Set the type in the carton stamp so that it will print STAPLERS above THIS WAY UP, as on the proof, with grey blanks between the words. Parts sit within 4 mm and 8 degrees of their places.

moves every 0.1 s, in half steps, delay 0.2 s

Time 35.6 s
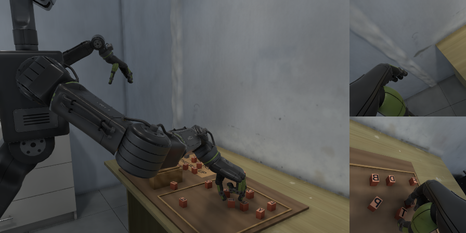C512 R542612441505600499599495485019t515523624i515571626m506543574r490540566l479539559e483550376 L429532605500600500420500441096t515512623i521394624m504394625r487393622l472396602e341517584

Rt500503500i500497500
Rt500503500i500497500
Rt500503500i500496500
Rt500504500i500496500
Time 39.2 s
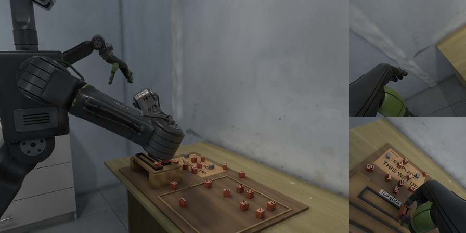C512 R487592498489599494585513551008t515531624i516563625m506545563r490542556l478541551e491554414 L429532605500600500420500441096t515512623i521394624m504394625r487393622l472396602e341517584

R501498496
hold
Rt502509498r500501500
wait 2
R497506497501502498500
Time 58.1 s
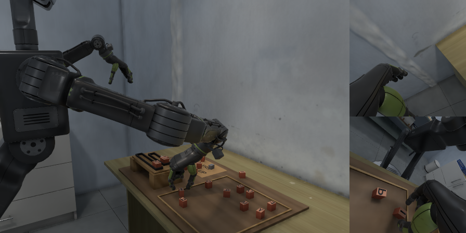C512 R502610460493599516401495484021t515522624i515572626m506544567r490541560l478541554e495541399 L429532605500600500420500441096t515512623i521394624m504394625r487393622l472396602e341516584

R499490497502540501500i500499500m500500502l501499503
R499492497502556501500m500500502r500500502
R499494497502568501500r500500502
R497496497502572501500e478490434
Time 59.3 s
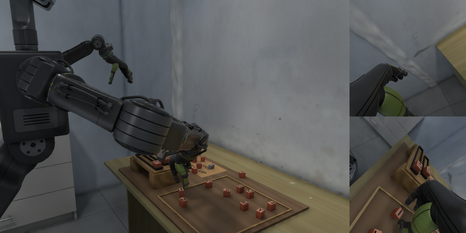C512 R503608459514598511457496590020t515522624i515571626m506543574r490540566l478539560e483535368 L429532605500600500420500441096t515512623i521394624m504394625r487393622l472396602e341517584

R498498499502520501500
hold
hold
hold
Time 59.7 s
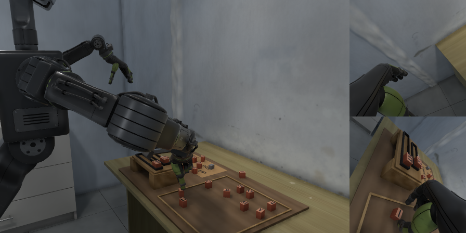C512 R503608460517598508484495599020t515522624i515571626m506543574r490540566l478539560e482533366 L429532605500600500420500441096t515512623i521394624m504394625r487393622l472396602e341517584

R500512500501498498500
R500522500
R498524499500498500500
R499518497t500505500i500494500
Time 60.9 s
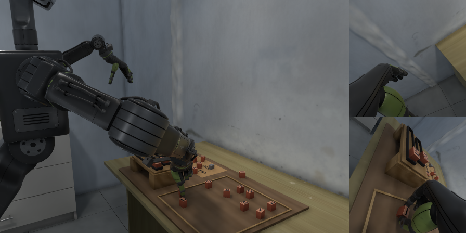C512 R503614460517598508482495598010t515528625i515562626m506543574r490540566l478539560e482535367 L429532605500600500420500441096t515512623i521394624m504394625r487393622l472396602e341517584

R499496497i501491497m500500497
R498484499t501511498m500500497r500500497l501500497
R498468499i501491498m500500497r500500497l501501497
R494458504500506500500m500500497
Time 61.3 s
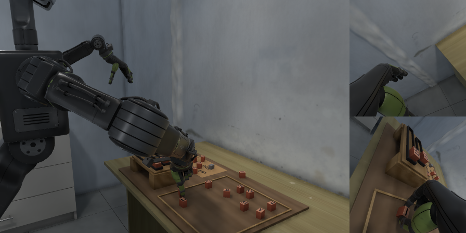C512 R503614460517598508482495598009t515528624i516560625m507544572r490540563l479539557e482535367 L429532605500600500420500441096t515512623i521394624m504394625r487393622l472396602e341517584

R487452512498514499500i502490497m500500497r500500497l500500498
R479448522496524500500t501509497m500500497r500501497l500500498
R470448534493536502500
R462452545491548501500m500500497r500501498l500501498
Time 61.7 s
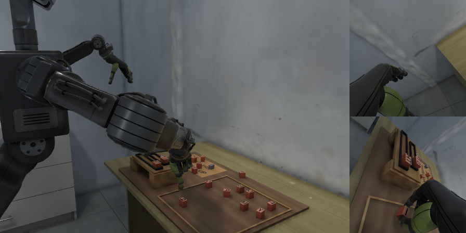C512 R502606461518598506487496599008t515529624i515561626m507544568r490540560l479540554e482533366 L429532605500600500420500441096t515512623i521394624m504394625r487393622l472396602e341517584

R457454552491558501500
R455456558492564504500
R456462560492568504500t501510498i501491497m500501498r500501499l500501499
R456470560492570504500
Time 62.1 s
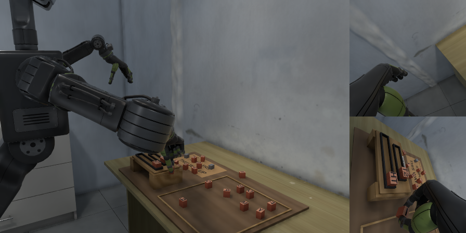C512 R494596470517598494521502598009t515528624i516560625m507544565r490541558l478540552e486537374 L429532605500600500420500440096t515512623i521394624m504394625r487393622l472396602e341517584

R454480560492570505500
R460492551492560505500r500501499
R466498540494548504500
R478504526497534503500
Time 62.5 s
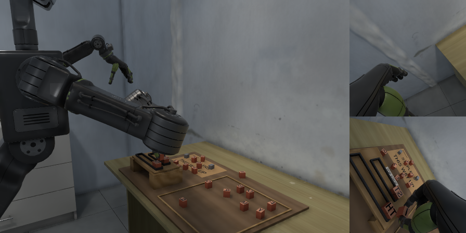C512 R483589485506598482571509570009t515528624i516560625m507545563r490542557l478541551e493549409 L429532605500600500420500441096t515512623i521394624m504394625r487393622l472396602e341517584

R486508514497520503500
R494510504497510501500e496504522
R498512499e500500506
R499508497
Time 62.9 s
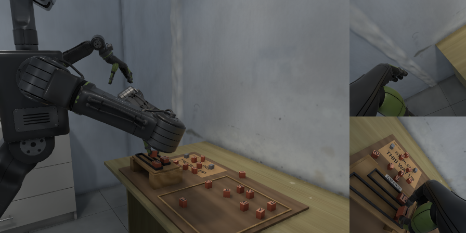C512 R479590490500598478584512553009t515529624i516560625m507545563r490543556l478541551e492552419 L429532605500600500420500440096t515512623i521394624m504394625r487393622l472396602e341517584

hold
hold
R501508496502502501500
R502518494
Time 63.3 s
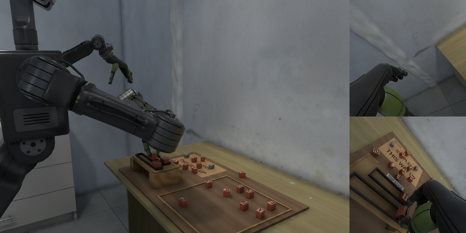C512 R479592490500598478585512552009t515529624i516560625m507545563r490543556l478541551e492552420 L429532605500600500420500441096t515512623i521394624m504394625r487393622l472396602e341517584

R500520494
R500516496
R501510498
R503504499
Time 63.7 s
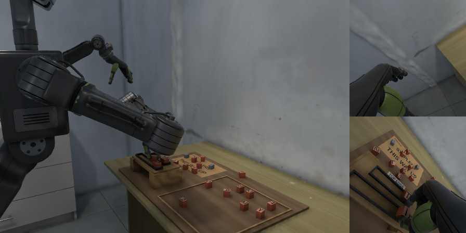C512 R479595490499598478585512551009t515529624i516560625m507545563r490543556l478541551e491554419 L429532605500600500420500441096t515512623i521394624m504394625r487393622l472396602e341517584

R503502499503500499500t502510497
R503500499503500497500
R500502496505500491500
R496504492509500486500
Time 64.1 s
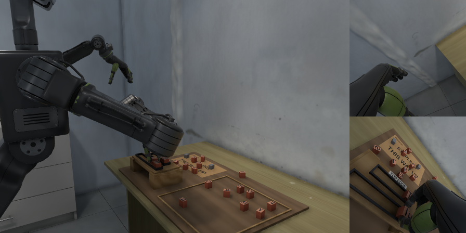C512 R479597490500598479585511551009t516528624i516560625m507545563r490543556l478541551e491554418 L429532605500600500420500441096t515512623i521394624m504394625r487393622l472396602e341517584

R495506492511500483500
R495506492511500483500
R496502494508500490500
R498498495503500497500
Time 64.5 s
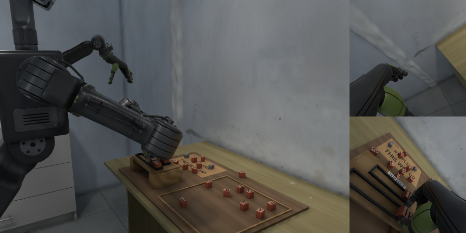C512 R479598490509598484586501551009t516528624i516560625m507545563r490543556l478541551e490556416 L429532605500600500420500441096t515512623i521394624m504394625r487393622l472396602e341517584

hold
hold
R499502497t501508498i501494498
Rt500503500i500498500
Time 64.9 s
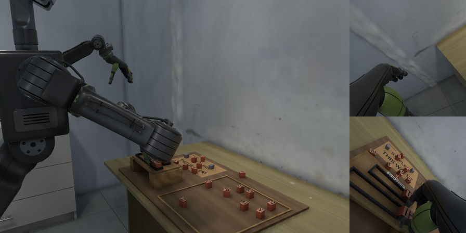C512 R479598489513598488586495551009t516528624i516560625m507545563r490543556l478541551e489557415 L429532605500600500420500441096t515512623i521394624m504394625r487393622l472396602e341517584

Rt500499500i500501500
R499496497t500496500i500503500
R501488498t500495500i500504500
R501480498t500496500i500503500
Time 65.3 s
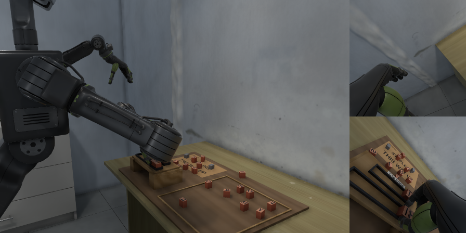C512 R479598489513598488586495551010t516528624i516562626m507545563r490543556l478541551e489557415 L429532605500600500420500441096t515512623i521394624m504394625r487393622l472396602e341517584

R499476497t500499500i500505500m500500502r500498502l500499502
R500476500t500499500i500506500m500498507r500498506l500499503e507486509
R506480507501496498500i499505500m500498508r500500505l501497504
R514484514500492500500t499499500m500499507r500499503l501499505
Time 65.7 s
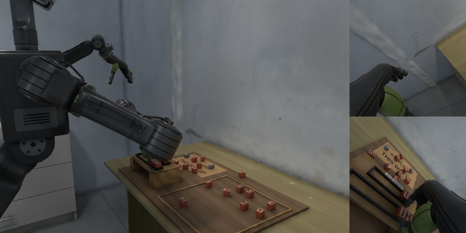C512 R479595489513598488586495551017t516523624i516566626m507545563r490542556l478541551e490556416 L429532605500600500420500441096t515512623i521394624m504394625r487393622l472396602e341517584

R530490528500486500500m499500505r500500502
R544496542500480500500m500500502r500500502l500500503
R561502559500474500500m500501502r500500503
R573506572501466498500l500500502e511474511
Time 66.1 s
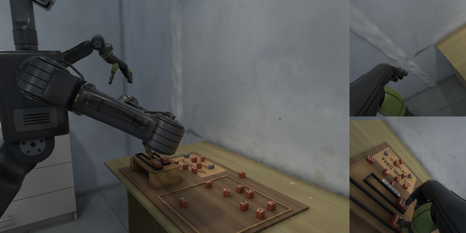C512 R484592494514598488581495558019t515523624i515571626m506543573r490541562l479539557e492551417 L429532605500600500420500440096t515512623i521394624m504394625r487393622l472396602e341517584

R578514576501462498500r500500502e511474517
R579520579503464499500r500500502e505482526
R581524580503464499500
R581524580503462499500
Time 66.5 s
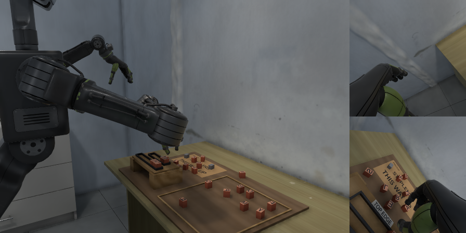C512 R500595510517598491564496577020t515523624i515571626m507544574r490541565l478539559e494546421 L429532605500600500420500440096t515512623i521394624m504394625r487393622l472396602e341517584

R578528576503464499500
R575528573503466499500
R567526566503470499500
R555524553503476497500
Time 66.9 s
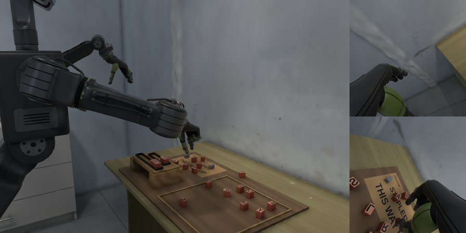C512 R517602528518598496541496591020t515523624i515571626m507544574r490541566l478539560e493544434 L429532605500600500420500441096t515512623i521394624m504394625r487393622l472396602e341517584

R538520536503482497500
R523516519501488498500
R512510509
hold
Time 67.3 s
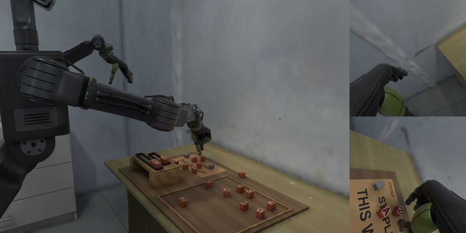C512 R528607538518598500525495597020t515523624i515571626m507544574r490541566l478539560e488544446 L429532605500600500420500441096t515512623i521394624m504394625r487393622l472396602e341517584

R499498497
hold
hold
R497510497
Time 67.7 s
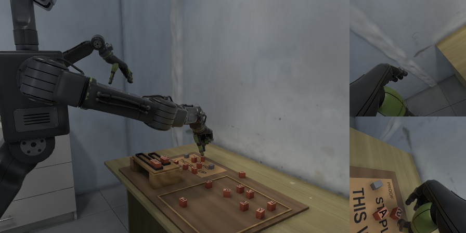C512 R529608539519598500524496597020t515523624i515571626m507544574r490541566l478539560e487545447 L429532605500600500420500440096t515512623i521394624m504394625r487393622l472396602e341517584

R496520499
R496522499
R496518499502502501500t500504501i500494500
R499512497
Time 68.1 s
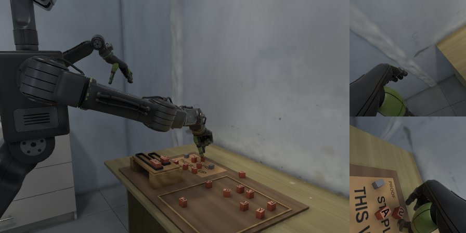C512 R529611539519598500524495597020t515523624i515571626m507544574r490541566l478539560e486546448 L429532605500600500420500441096t515512623i521394624m504394625r487393622l472396602e341517584

R499506497t500505500i500494500
Rt500506500i500494500
Rt500506500i501494500
Rt500505500i501494500
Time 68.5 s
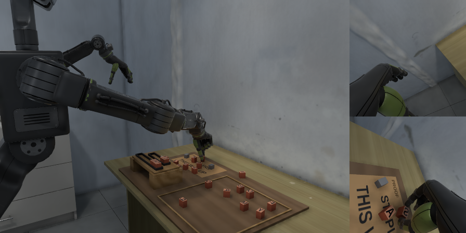C512 R528614539518598500525495597013t515526625i515566626m507544574r490541566l478539560e485548449 L429532605500600500420500441096t515512623i521394624m504394625r487393622l472396602e341517584

Rt501503499i501495499r500500499
Rt501507497i501491497m500500498r500500497l501500498
Rt501510497i501489496m500500497
Rt501511497m500500497r500500497l501500497
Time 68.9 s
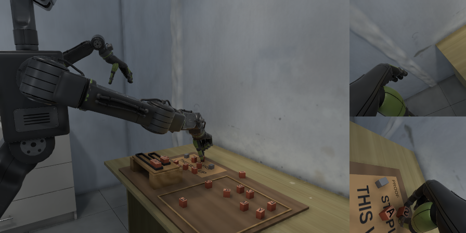C512 R528614539518598500525495597009t515529625i516562626m507544574r490541566l478539560e485548449 L429532605500600500420500441096t515512623i521394624m504394625r487393622l472396602e341517584

R499490497t501513497i502490497m500500497r500500497
R499482497m500500497l500500497
R500474496t501512497m500500497r499500497
R500470496500498500500
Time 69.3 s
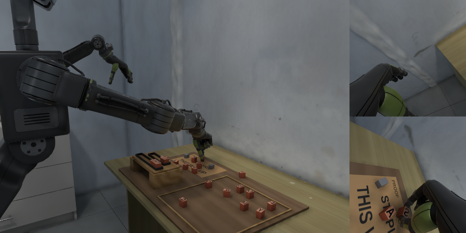C512 R528613539518598500525495597008t515529624i516561626m507544570r491540562l479539556e486547448 L429532605500600500420500441096t515512623i521394624m504394625r487393622l472396602e341517584

R494468493500492500500m500500497r500500497l500501498e512480490
R487466489500486500500
R479466477498476499500
R467468468497462501500m500500497r500501498l500501498
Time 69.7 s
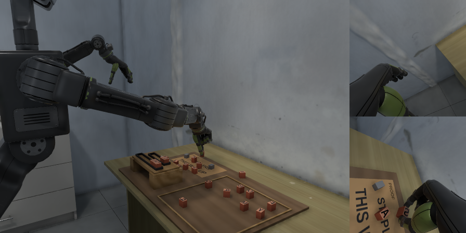C512 R527607538519598501520495598008t515529624i516561626m507544567r490540558l479540553e489543445 L429532605500600500420500441096t515512623i521394624m504394625r487393622l472396602e341516584

R458472459496446500500
R448474451494434500500
R443474447494428498500m500501498r499501499l500501499
R443476447496428499500
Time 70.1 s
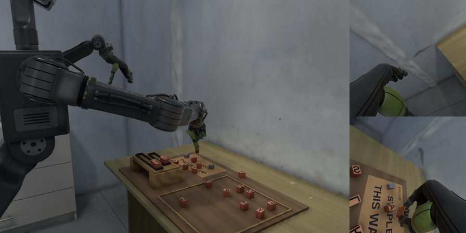C512 R519600531517598505481498598008t515529624i516561626m507544564r490541557l478541551e493543434 L429532605500600500420500441096t515512623i521394624m504394625r487393622l472396602e340516584

R441478446494428500500
R441478446494426498500e507490488
R441478446494426498500
R443480447494426498500
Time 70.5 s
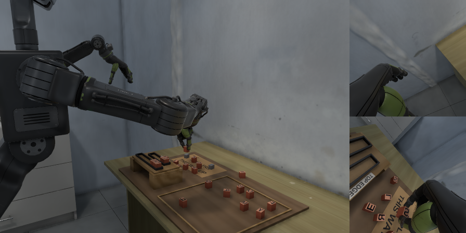C512 R506595520515598511433502574009t515529624i516561626m507545562r490542556l478542551e495542428 L429532605500600500420500441096t515512623i521394624m504394625r487393622l472396602e340516584

R443484447497428497500
R441486446497426497500
R441488446495426496500e504486501
R443488447498426495500
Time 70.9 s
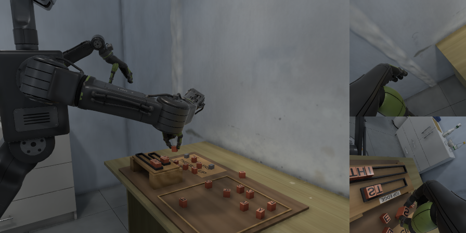C512 R495592510511598516406505535009t515529624i516561626m507545562r490542556l478542551e495541426 L429532605500600500420500441096t515512623i521394624m504394625r487393622l472396602e340516584

R444490445498426495500
R445492447498430495500
R453496455500438496500
R462500464499450497500
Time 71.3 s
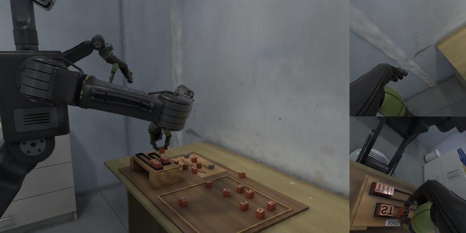C512 R481589498504598519404509475009t515529624i516561626m507545562r490542556l478542551e496539425 L429532605500600500420500441096t515512623i521394624m504394625r487393622l472396602e341517584

R473502475498466499500
R483504483500478500500
R491508490500490500500
R496510494
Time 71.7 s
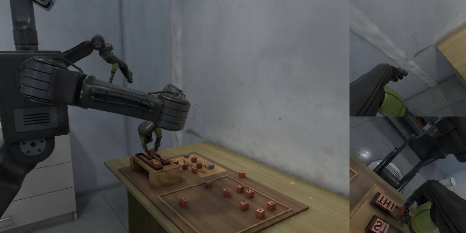C512 R475590493500598520414511450009t515529624i516561626m507545562r490542556l478542551e496539426 L429532605500600500420500441096t515512623i521394624m504394625r487393622l472396602e341517584

R499506497
hold
Rt502512497i501490497r500501500
hold
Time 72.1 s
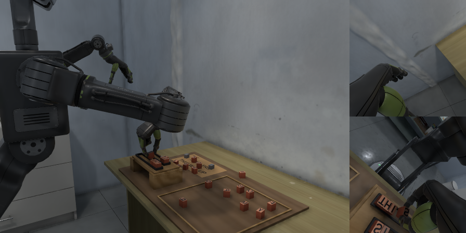C512 R475592492500598520415510448009t515529624i516561626m507545562r490542556l478542551e496540425 L429532605500600500420500441096t515512623i521394624m504394625r487393622l472396602e341517584

hold
R500506500501500498500
R500516500e500498506
R501520498e499502504
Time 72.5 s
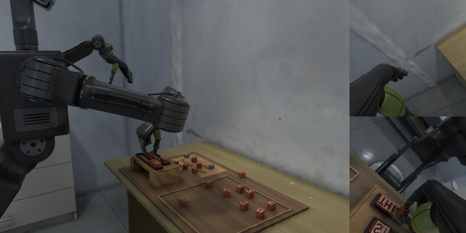C512 R475592492500598520415511448009t516529625i516561626m507545562r490543556l478542551e496540425 L429532605500600500420500441096t515512623i521394624m504394625r487393622l472396602e341517584

R501516496501500498500
R500512496
hold
R497502497499500502500
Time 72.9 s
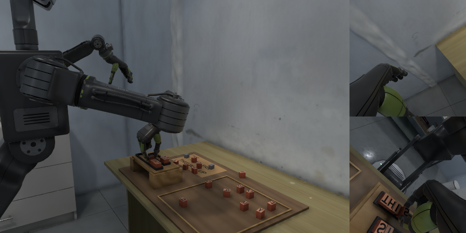C512 R475596492501598520416512448009t516529625i516561626m507545562r490543556l478542551e495541426 L429532605500600500420500441096t515512623i521394624m504394625r487393622l472396602e341516584

R495500496499500504500
R500502496495500509500
R505504498491500514500
R509506499489500517500
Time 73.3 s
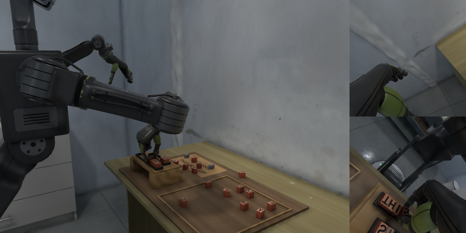C512 R474596492499598519415509448009t516529625i516561626m507545562r490543556l478542551e495542426 L429532605500600500420500441096t515512623i521394624m504394625r487393622l472396602e341516584

R511504500489500517500
R507502498494500511500
hold
R501498496500500500500
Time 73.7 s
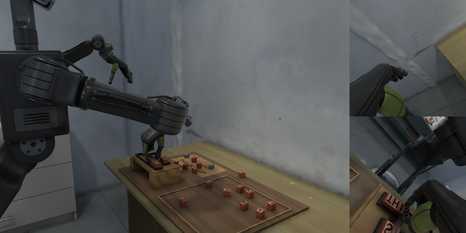C512 R476598492487598511415495447008t516530624i515562626m507545562r490543556l478542551e494543430 L429532605500600500420500440096t515512623i521394624m504394625r487393622l472396602e341516584

hold
Rt501509498i501491498
R501500498t500503499i500496499
Rt500499500i500501500
